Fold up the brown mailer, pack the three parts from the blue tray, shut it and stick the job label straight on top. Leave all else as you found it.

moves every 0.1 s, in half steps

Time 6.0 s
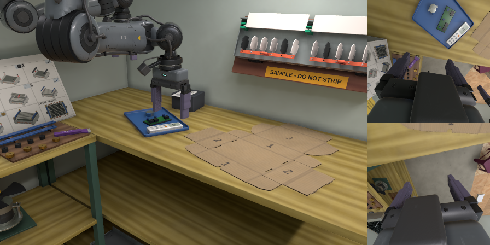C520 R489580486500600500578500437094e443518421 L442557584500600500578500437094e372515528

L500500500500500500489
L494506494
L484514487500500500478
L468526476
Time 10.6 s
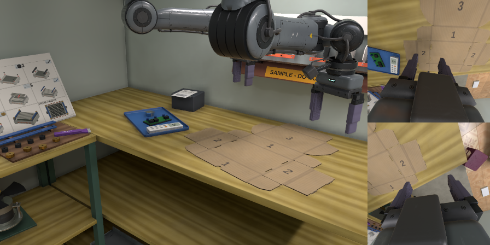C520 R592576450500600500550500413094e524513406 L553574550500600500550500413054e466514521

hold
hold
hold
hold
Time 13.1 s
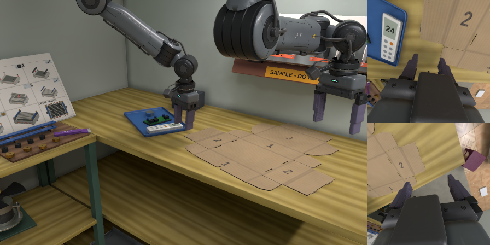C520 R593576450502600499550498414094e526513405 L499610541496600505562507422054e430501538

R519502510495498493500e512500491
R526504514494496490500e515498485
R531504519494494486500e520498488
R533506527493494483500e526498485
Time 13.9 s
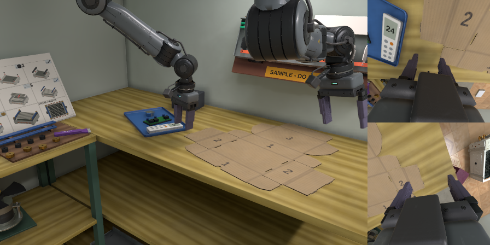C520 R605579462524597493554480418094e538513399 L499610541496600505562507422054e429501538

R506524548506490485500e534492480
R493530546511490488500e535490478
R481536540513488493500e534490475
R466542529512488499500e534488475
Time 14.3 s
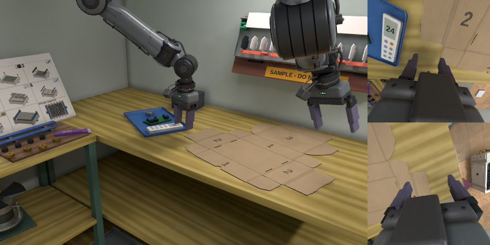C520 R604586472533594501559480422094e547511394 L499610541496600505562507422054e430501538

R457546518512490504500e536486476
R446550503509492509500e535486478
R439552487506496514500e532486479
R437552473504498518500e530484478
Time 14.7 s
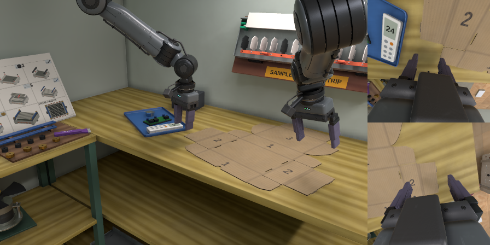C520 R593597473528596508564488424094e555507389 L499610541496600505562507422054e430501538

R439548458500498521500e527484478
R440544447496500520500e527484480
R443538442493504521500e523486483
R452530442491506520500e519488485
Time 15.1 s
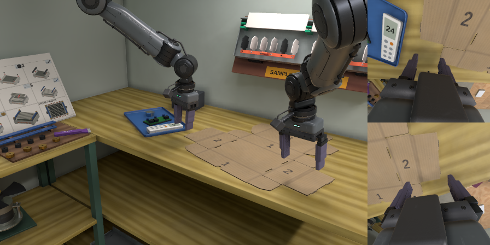C520 R578607460511599505564496424094e561504384 L499610541496600505562507422054e430501538

R460522444493504517500e517488489
R467516451492504514500e515488490
R477512463493504510500e510494494 L500500500
R486508475494504506500e506496497
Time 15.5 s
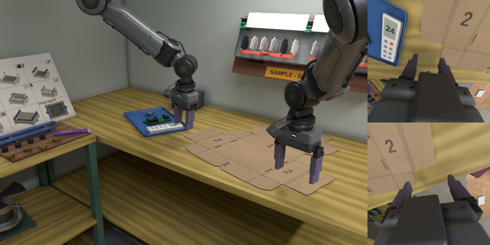C520 R572611450503600499562498422094e564502382 L499610541496600505562507422054e430501538

R491504486
R497500496499500502500
hold
hold
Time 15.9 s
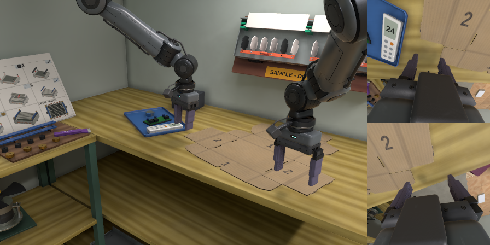C520 R571611449501600498562498421094e564501382 L499610541496600505562507422054e430501538

hold
R499516502500500500460 L499514502
R499530502 L497528505
R499534502 L494534506
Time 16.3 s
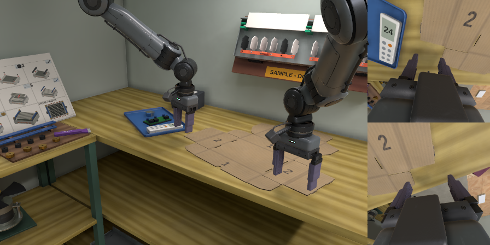C520 R571615450501600498562498421090e564502384 L498614542496600505562507421054e431502538

R500530500 L495530504
R500518500 L498518504
hold
R502500501502500501500
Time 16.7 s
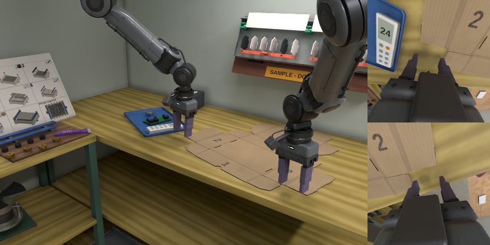C520 R571618450501600498562498421054e563503386 L498618543496600505562507422054e433503538

hold
hold
hold
R500512500 L500512500
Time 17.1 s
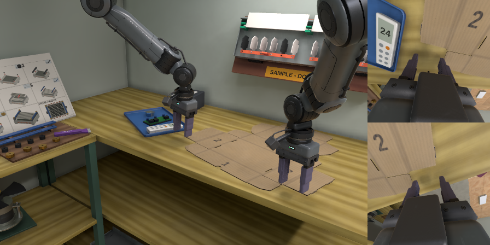C520 R571619450501600499562499421054e563503386 L498618543496600505562507422054e433503538

R499526502 L501526498
R498530504498500499500 L501532498
R497530505 L500530500
R496524503 L500522500
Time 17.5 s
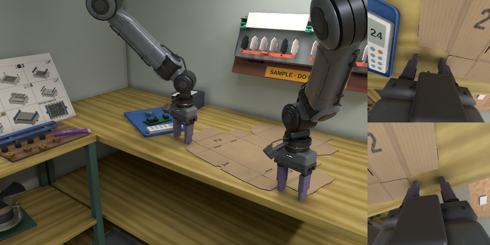C520 R571625450501600498562498421054e562505390 L498624543496600505562507422054e437505538

R497514501 L502514496
R500506500 L502508496
hold
hold
R497504501 L504504497
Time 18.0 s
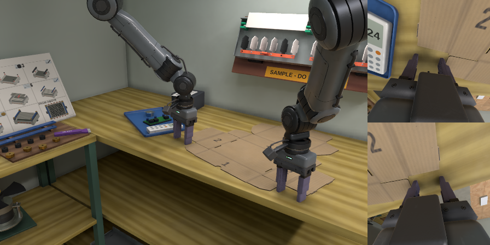C520 R571626451501600499562499422054e562506391 L498625542496600505562506422053e438505538

R495504504 L506504494
R490502510 L511502488
R485502515 L515502481
R485504515 L510502481
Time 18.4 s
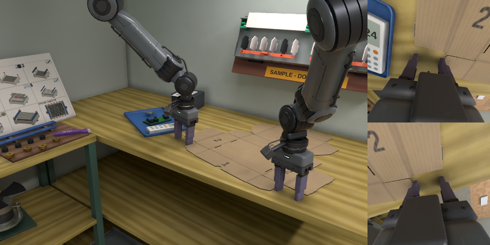C520 R569626452501600499562498421054e562506392 L500625540496600505562507421052e439506537

R490504502500498500500 L501502482500498500500
R484502487500494500500 L487502466498496499500
R477502472500492500500 L469504444495494497500
R469502461500490500500 L456504429493492496500
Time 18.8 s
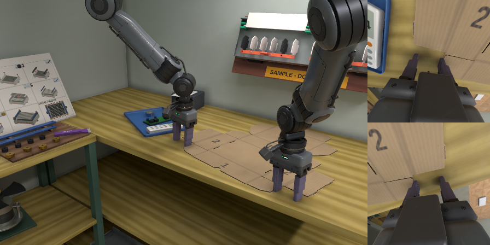C520 R568626450502600499564498423053e561506389 L497625536496600505564506424053e436505535

R468502462500490500500 L453504427493492496500
R473502470499492502500 L461504438495494497500
R477502479499494502500e506494489 L471502448495496497500
R482498488 L483498464
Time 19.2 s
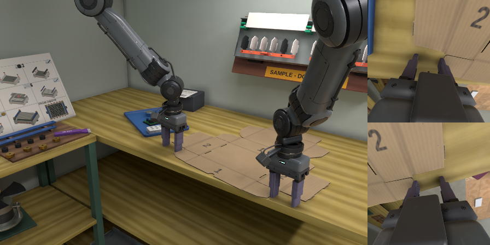C520 R565626444502600498567497426053e562504385 L489626526498600503569503427053e430502530

R486492497501496503500 L497492480
R491478509 L507476490e491492509
R491464513 L511464492
R490464510 L508464493
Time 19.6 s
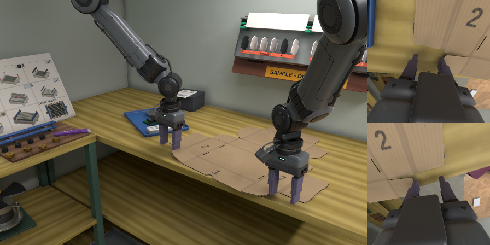C520 R563622443502600498569497427053e562502382 L487622524498600502569503428053e427500532

R497474501 L502474496
R508498489 L488498509
R520520479 L479522523
R517534484 L484534517
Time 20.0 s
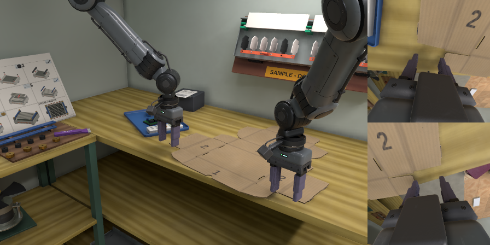C520 R565621441501600499569498427054e563501380 L485621525499600501569502427054e425499532

R505538496 L498536504500500500500
R492524507 L508524493
R485506515 L512508486
R485496515504500505500 L512500486
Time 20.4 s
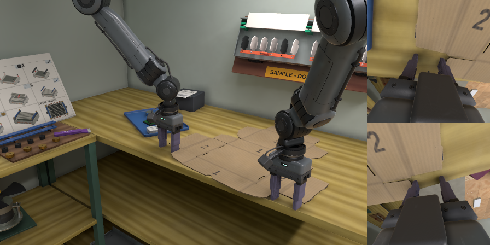C520 R564626442501600499569498427054e562503384 L487626524499600501569502427054e429501531

R485490515509500509500 L507500490498500499500
R485480515517500516500 L506500492
R482474517524500522500
R478472520529500527500
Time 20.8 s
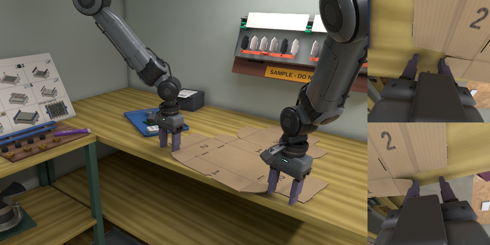C520 R562622444491599510568513428053e563501380 L487626524499600501569502427053e429502531

R474474527529500527500
R466478534523500521500
R460480540515500515500e501502503
R458486544500500500500
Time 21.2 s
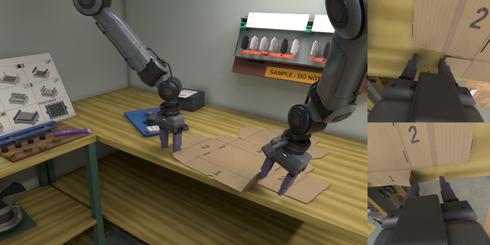C520 R555617451476593526564535432054e563500378 L488626523499600501569501427054e430502530

R458494548485500485500
R452510547477500479500 L499498502
R460526540475500475500 L500498500498500499500
R471536530475500475500 L502490496492500494500
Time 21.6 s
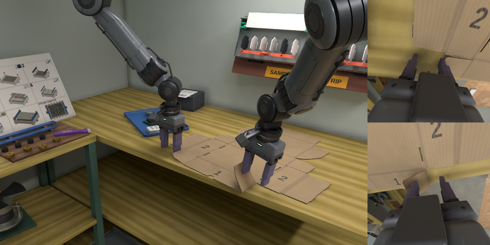C520 R547619461489599512568516428054e557506387 L488626523499600500569500427054e429502530

R482536520476500478500 L506480494483500484500
R491526509483500484500 L510474490477500479500
R498514504493500492500 L515474485475500475500
R501508498497500496500 L523476478473500474500
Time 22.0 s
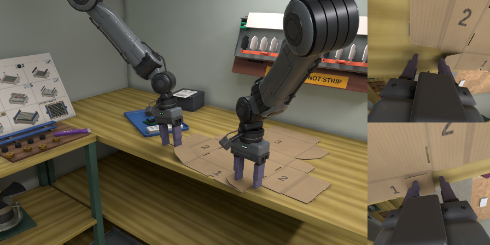C520 R544624464501600500569499427054e554510396 L490620521514598485567480429053e424498532

L526478473476500478500
L536480463487500486500
L542484456500500500500
L545494454512500511500
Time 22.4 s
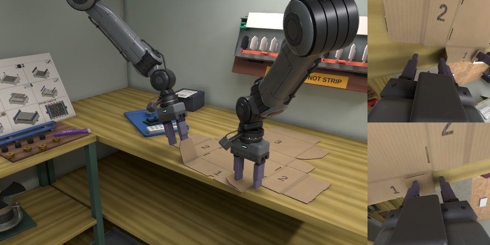C520 R544624464501600500569499427054e554510397 L497616513523594475565466432054e424498530

L545508454521500520500e540530467
L540524460525500525500
L530536469527500526500
L518536480524500522500
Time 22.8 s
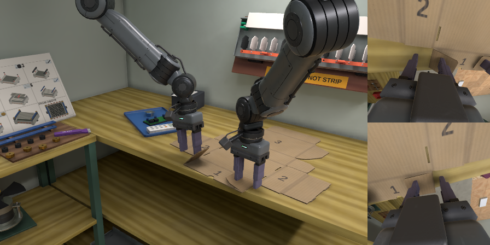C520 R544624464501600500569499427054e554510396 L505621504507599492569489428054e435506523

L507528490520500518500
L501518498510500510500
R502506496 L499504502
R506494494 L494490506
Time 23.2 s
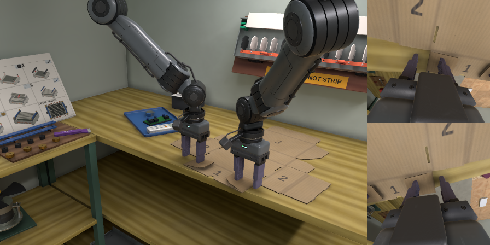C520 R544624464501600500569499427054e554510396 L507624503499600501569501428054e443509522

R510476490 L490474510
R517448482 L483448518
R527430476e518478446 L479430527
R541434474e519476451 L477434542
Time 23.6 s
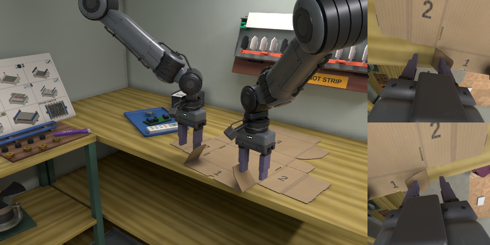C520 R547613460502600499569498427054e556507388 L503613507499600501569501428054e434505526

R561450480e516480466 L483450561
R582474499e516492495 L504474582
R597496518e521504525 L523496596
R603510533e526510545 L537510600
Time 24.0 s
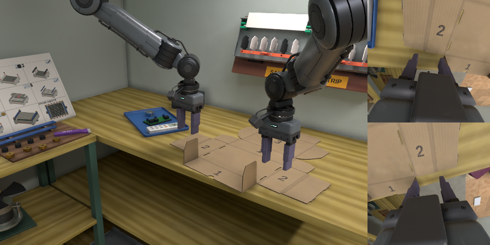C520 R564607459502600499569498427054e560505386 L504607524499600501569501428054e429502528

R598518537e530510559 L541520597
R595526539e532506567 L544526592
R594528541e534504575 L547530591
R593530543e536500581 L548530592
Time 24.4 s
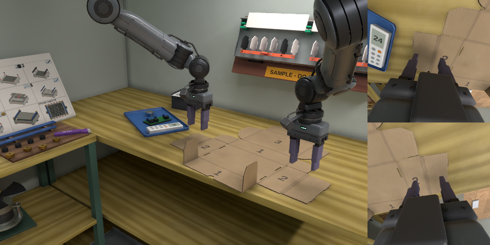C520 R586612468501600499569498427054e567506400 L513612545499600501569501428054e440508529

R591528542 L548530589
R579524535 L538526577
R558518527 L529518556
R530512512 L516510529
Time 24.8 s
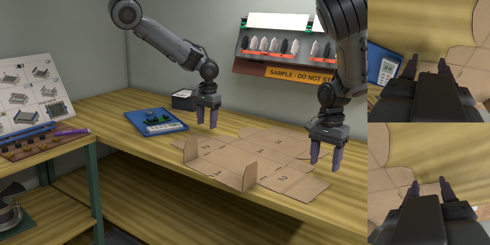C520 R603618476501600499569498428054e574505418 L522618561499600501569501428054e454511535

R510504503 L504504509
hold
hold
hold
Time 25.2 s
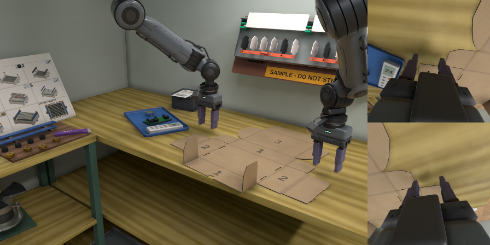C520 R604618476502600499569498427054e575504419 L523619562499600501569501428054e455512536

hold
R501514498 L501512494
R504528497 L503526490502500501500
R504532497 L504532488
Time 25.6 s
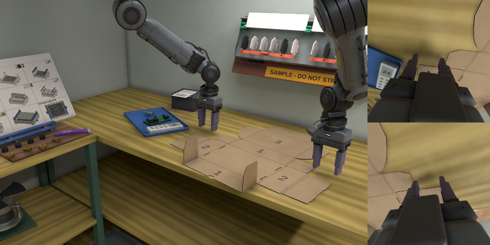C520 R604621476502600499569498428054e574504422 L523621561499600501569502428054e457512536

R501532498 L505530491
R496522503 L506520489
R493508510 L507508490
R491502513 L511502488
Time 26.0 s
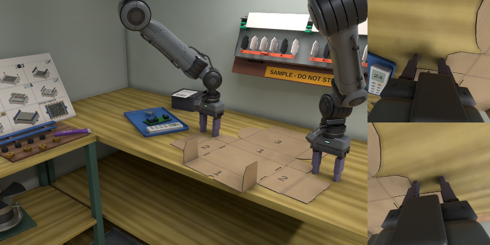C520 R604626476502600499569498427053e574504428 L524626559498600502569502428054e460512536

R484502517 L512502486
R486498513500500500500 L509498491
R493490505 L506490492
R492476511 L509474491
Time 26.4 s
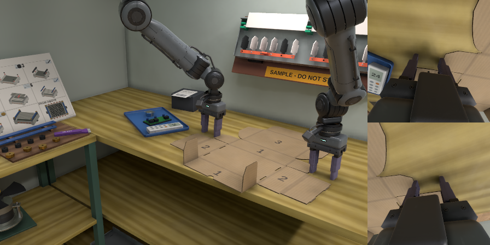C520 R603625478502600498569497427053e573504427 L525625558498600502569503428053e460513535

R489464512 L510464490
R491466509 L508466493
R500476500 L500476500
R513500489 L489500512
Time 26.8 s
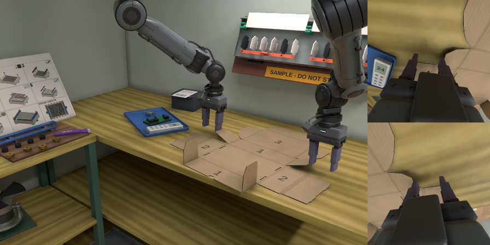C520 R602618478502600498569497428054e573505421 L526618557498600502569503427054e457512534

R521524477 L479522523
R515536485 L484534517
R500534500 L498536504
R491522509 L509522491
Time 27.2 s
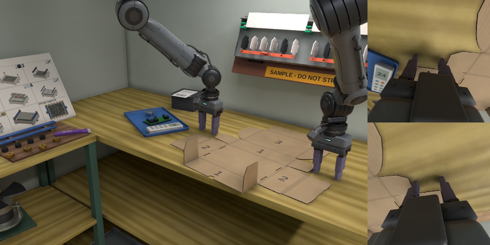C520 R605625476501600499569498428054e574504426 L523625560499600502569502428054e459512536

R488506514502500501500 L512506486
R485496515504500505500 L512500486
R485488515509500509500 L509500491498500499500
R487478516518500517500
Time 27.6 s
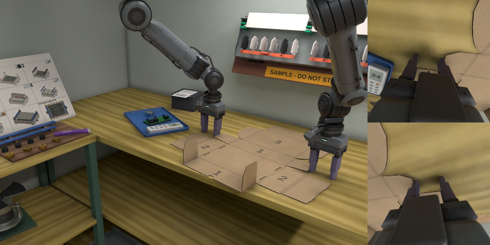C520 R602625478498600502569502427053e573504427 L525626558498600502569502428053e461513535

R483474518524500522500
R479474523527500526500
R473474529529500527500 L506498492
R465476536523500521500
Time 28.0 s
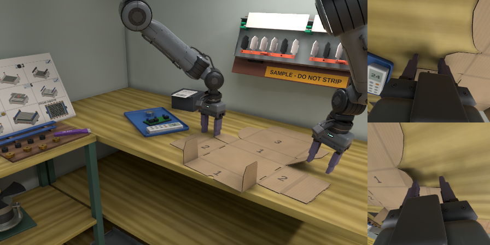C520 R600619481481596520566528430053e576503423 L525626558498600502569502428053e461513535

R456480544515500515500
R456488544498500499500e486508501
R456496544483500484500
R455512546477500479500
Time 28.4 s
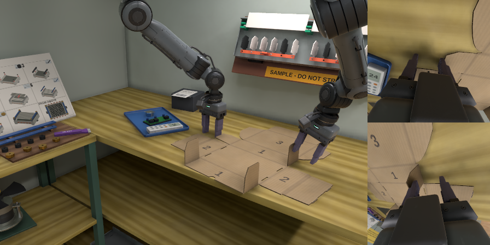C520 R590616491481596520566528430054e572505424 L526626557499600501569501428054e461513535

R460528540475500475500 L500498500498500499500
R471536528475500475500 L504490497491500491500
R482536517477500479500 L506480492483500484500
R494524508485500485500 L511476488477500479500
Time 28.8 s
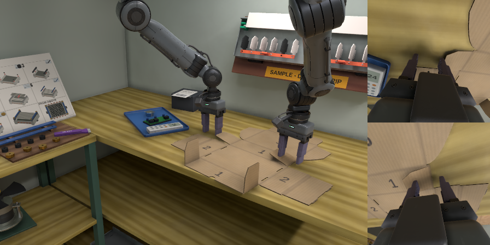C520 R583623498498600502569503428054e566506437 L527623556505600494569493428054e459513533

R501512503493500492500 L515474485475498475500
L521476477475500475500
R502510496 L526478473476500478500
L536480463
